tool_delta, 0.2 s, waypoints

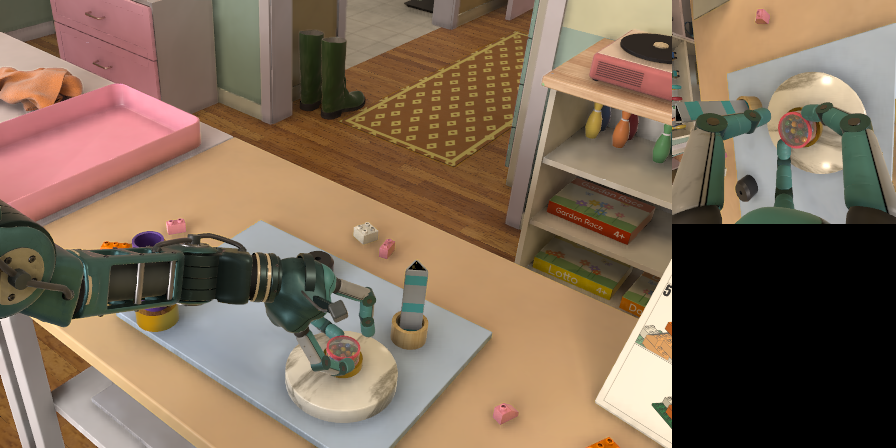R 41 676 732, 60 79 13, -77 61 -17, 44, tips 0 -26 150, 28 16 152, -28 16 152. Camera 1519, 2 56 83, 100 -3 0

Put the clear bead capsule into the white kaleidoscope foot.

R500503503500500500485t500500500i490494497m510494497
